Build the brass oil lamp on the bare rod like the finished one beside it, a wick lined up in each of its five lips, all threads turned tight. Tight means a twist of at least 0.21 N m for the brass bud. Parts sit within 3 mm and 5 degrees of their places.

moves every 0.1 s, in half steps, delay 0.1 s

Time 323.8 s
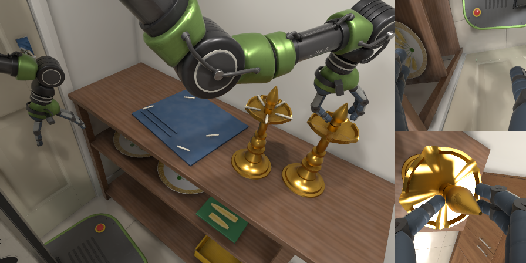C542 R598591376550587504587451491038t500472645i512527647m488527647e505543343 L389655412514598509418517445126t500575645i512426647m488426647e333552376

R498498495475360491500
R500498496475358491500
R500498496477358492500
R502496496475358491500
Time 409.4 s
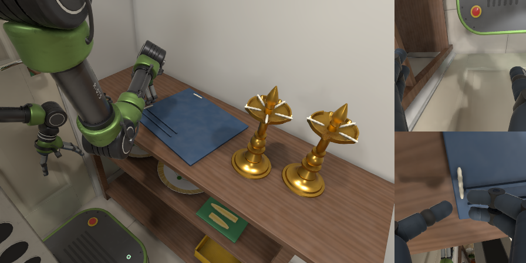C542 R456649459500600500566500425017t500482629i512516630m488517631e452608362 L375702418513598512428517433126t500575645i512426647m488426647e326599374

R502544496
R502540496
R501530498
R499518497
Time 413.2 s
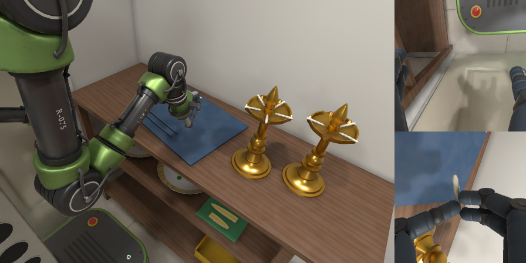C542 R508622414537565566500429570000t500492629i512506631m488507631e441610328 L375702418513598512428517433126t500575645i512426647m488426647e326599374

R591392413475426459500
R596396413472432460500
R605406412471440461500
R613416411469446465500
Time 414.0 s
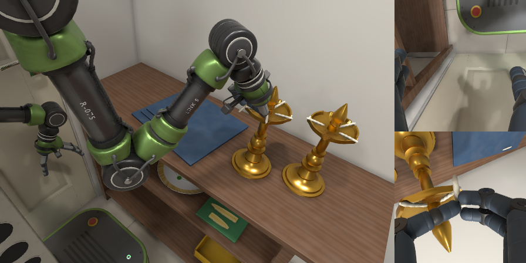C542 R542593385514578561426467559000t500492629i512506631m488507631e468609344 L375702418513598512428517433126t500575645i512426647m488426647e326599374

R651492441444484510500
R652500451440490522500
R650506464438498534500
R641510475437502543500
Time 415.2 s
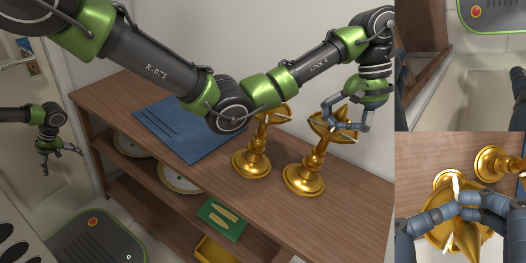C542 R592595369476597500428483567000t500492629i512506631m488507631e518576359 L375702418513598512428517433126t500575645i512426647m488426647e326599374

hold
hold
R495496502
hold
hold
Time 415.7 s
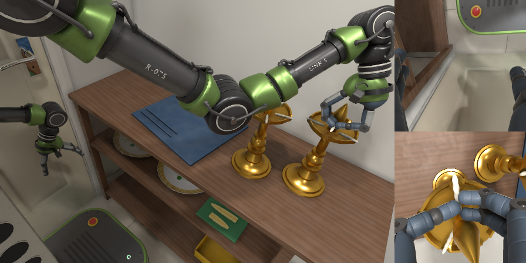C542 R592596370476597500428483567000t500492629i512506631m488507631e518576359 L375702418513598512428517433126t500575645i512426647m488426647e326599374

R496498500
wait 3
R498512504
R497524505
R497532505t500501500
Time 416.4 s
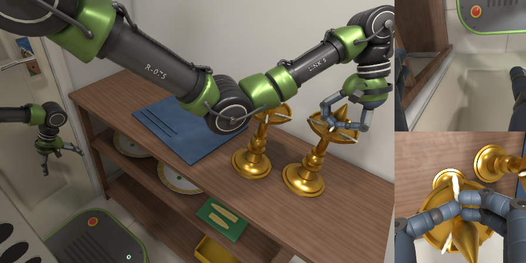C542 R592596370477597500428483567000t500492629i512506631m488507631e518576359 L375702418513598512428517433126t500575645i512426647m488426647e326599374

R496530503
R497522501
R497514501
hold
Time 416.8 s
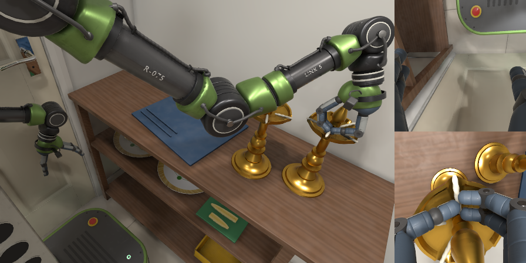C542 R592601371476597500428483567000t500491629i512506631m488507631e517578359 L375702418513598512428517433126t500575645i512426647m488426647e326599374

hold
hold
R498498499
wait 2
Rt500501500i500498498m500498499
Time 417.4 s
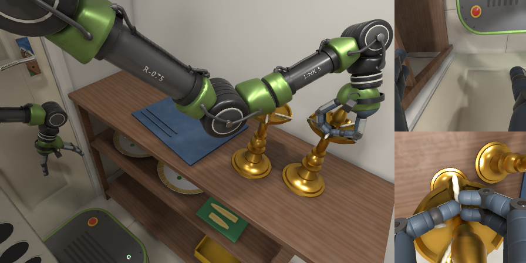C542 R592602371476597500428483567000t500491629i512506631m488507631e516578359 L375702418513598512428517433126t500575645i512426647m488426647e326599374

Rt500501500i500499500m500499500
Rt500498500i500502500m500502500
Rt500497500i500503500m500503500
Rt500496500i500504500m500504500
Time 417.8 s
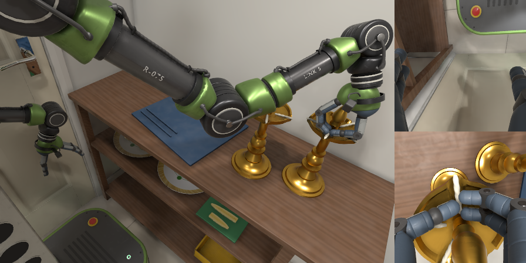C542 R592602371476597500428483567000t500490629i512507631m488508631e516578359 L375702418513598512428517433126t500575645i512426647m488426647e326599374

R496496500i500504500m500504500
R496488500
R493476501498500499500
R483452506501500489500
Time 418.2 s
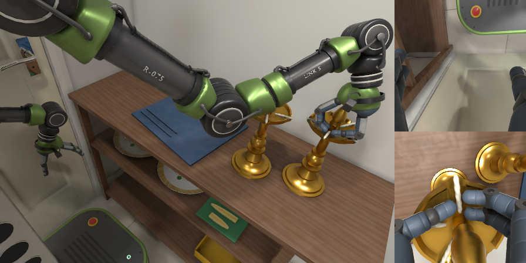C542 R592602371476597500428483567007t500487629i512511631m488512631e516578359 L375702418513598512428517433126t500575645i512426647m488426647e326599374

R466436520504500477500
R441432554506498460500
R421442589509498450500
R417466621510496457500
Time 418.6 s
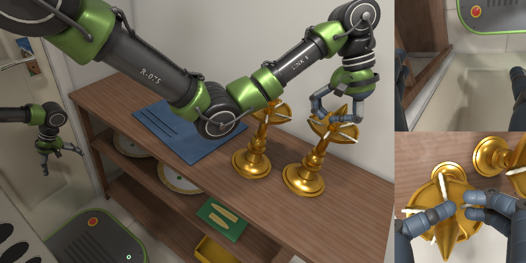C542 R587592376491600502426492567008t500487629i512512631m488512631e513582361 L375702418513598512428517433126t500575645i512426647m488426647e326599374

R426490639513494473500
R435514647512490491500
R441532648512486502500
R439544644511484508500
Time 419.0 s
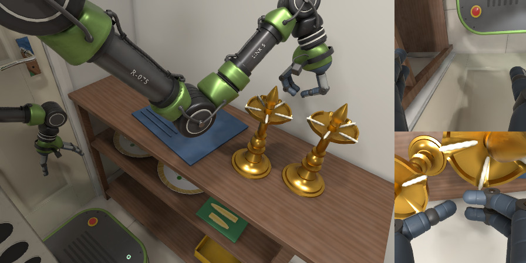C542 R575591399507599508423500563008t500487629i512512631m488512631e501589369 L375702418513598512428517433126t500575645i512426647m488426647e326599374

R433552639512484511500
R425558632512484511500
R416562625513484509500
R410568617513484509500
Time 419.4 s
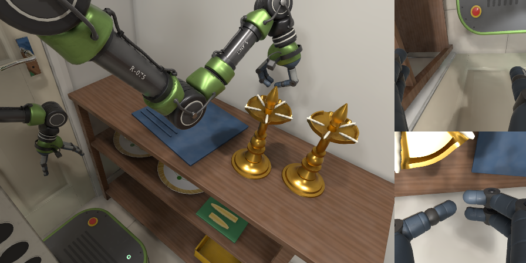C542 R563600422500599515417492556008t500487629i512512631m488512631e494590376 L375702418513598512428517433126t500575645i512426647m488426647e326599374

R406570613514484508500
R404572609513484509500
R402574608511484508500
R404574609511484508500
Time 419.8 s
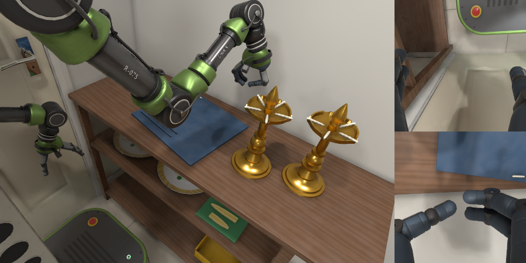C542 R548612442493597521413484547008t500487629i512512631m488512631e486593379 L375702418513598512428517433126t500575645i512426647m488426647e326599374

R407576611510484510500
R409574612512484511500
R411574613511484513500
R412574614511482513500
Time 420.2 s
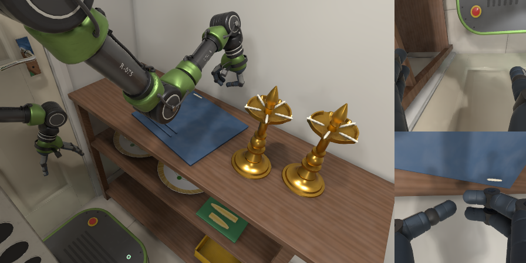C542 R532625460485596526410476538008t500487629i512512631m488512631e479593383 L375702418513598512428517433126t500575645i512426647m488426647e326599374

R414574615509482512500
R414574615509480512500
R418574612509480512500
R433568593509484509500
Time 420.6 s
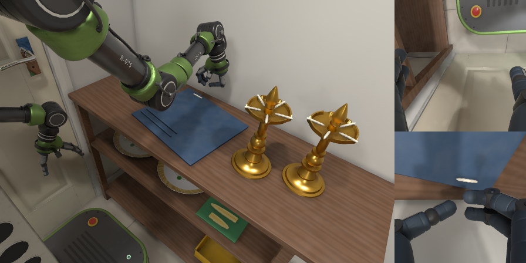C542 R517638480476593528409468526008t500487629i512512631m488512631e476590391 L375702418513598512428517433126t500575645i512426647m488426647e326599374

R448560570505488507500
R470538538504492505500
R486518517
hold
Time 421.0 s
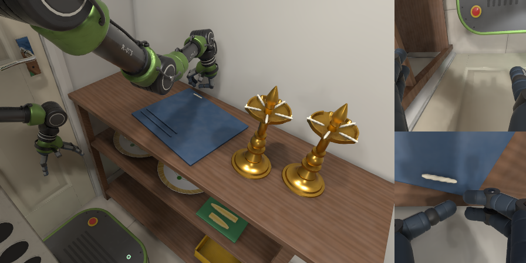C542 R508647492469591528409463519008t500487629i512512631m488512631e475583400 L375702418513598512428517433126t500575645i512426647m488426647e326599374

hold
R501498498
hold
R501510498t500495500i500505499m500505499
R502526496
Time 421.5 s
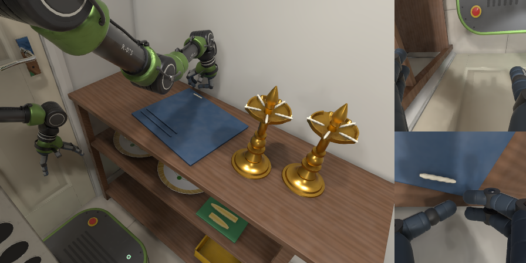C542 R508648492469591529409463518008t500487629i512512631m488512631e475582400 L375702418513598512428517433126t500575645i512426647m488426647e326599374

R502542496i500504500m500504500
R502546496t500499500
R498536495
R492522489
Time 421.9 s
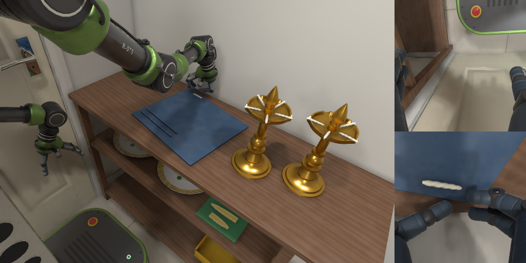C542 R508653492469591529409463518017t500482629i512516631m488516631e476581401 L375702418513598512428517433126t500575645i512426647m488426647e326599374

R486510483
R482502479
R478500474
R473500467
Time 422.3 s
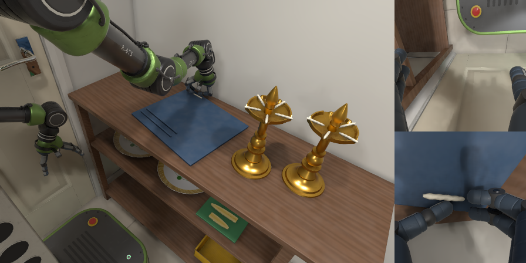C542 R507656490469591529409463518016t500483629i512516631m488516631e474584399 L375702418513598512428517433126t500575645i512426647m488426647e326599374

R473490467
R481476476
R490458490
R498448499
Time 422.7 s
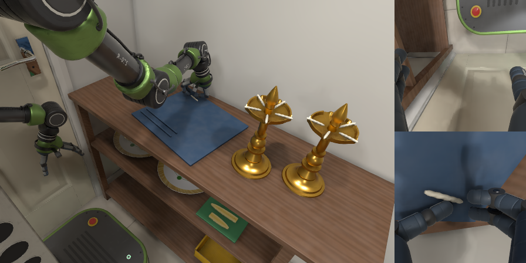C542 R503655485469591529409463518016t500483629i512516631m488516631e471590393 L375702418513598512428517433126t500575645i512426647m488426647e326599374

R502454501
hold
hold
hold
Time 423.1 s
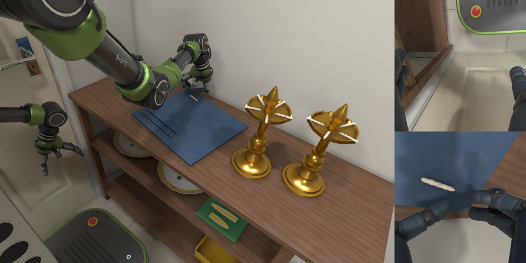C542 R503648485469591529409463518016t500483629i512516631m488516631e471590392 L375702418513598512428517433126t500575645i512426647m488426647e326599374

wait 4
R501498498
R502498496
hold
hold
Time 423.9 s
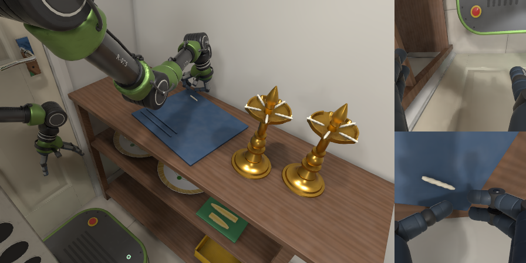C542 R503648485469591529409463518016t500483629i512516631m488516631e471590392 L375702418513598512428517433126t500575645i512426647m488426647e326599374

hold
R500492496496490495500
R503488495492476489500
R506486489487456482500
R508488486485438473500
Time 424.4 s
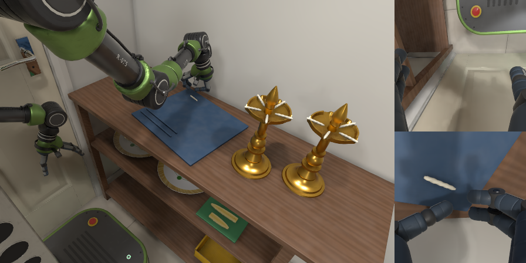C542 R503647485470592526407465515016t500483629i512516631m488516631e471590393 L375702418513598512428517433126t500575645i512426647m488426647e326599374

R509490480483422465500
R509492480485414460500
R510494478490414460500
R510496482494420460500
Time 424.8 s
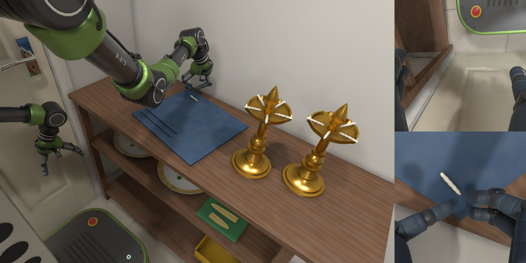C542 R505645482480598507404482478016t500483629i512516631m488516631e469590393 L375702418513598512428517433126t500575645i512426647m488426647e326599374

R511506488498434470500
R512516495500452479500
R510516499500472488500
hold
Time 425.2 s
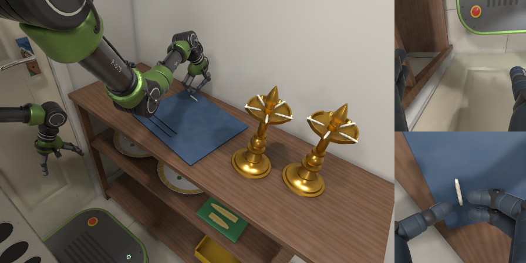C542 R507646480498600500419498442016t500483629i512516631m488516631e466595388 L375702418513598512428517433126t500575645i512426647m488426647e326599374

hold
hold
hold
R496512498
R496528500
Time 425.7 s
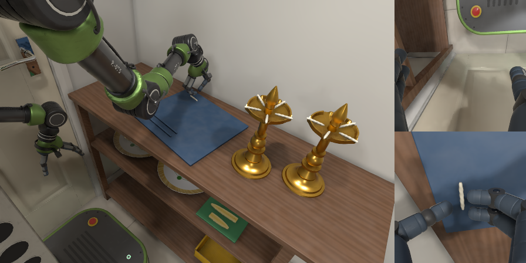C542 R508648480500600499422500437016t500483629i512516631m488516631e466595387 L375702418513598512428517433126t500575645i512426647m488426647e326599374

R496542500
R497544501
R498538499
R498530499
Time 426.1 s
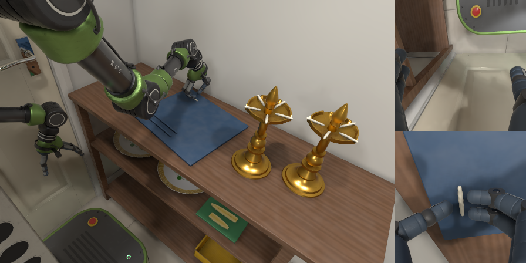C542 R508653480500600499422500437016t500483629i512516631m488516631e465595388 L375702418513598512428517433126t500575645i512426647m488426647e326599374

R499518497
R499508497502500501500
hold
hold
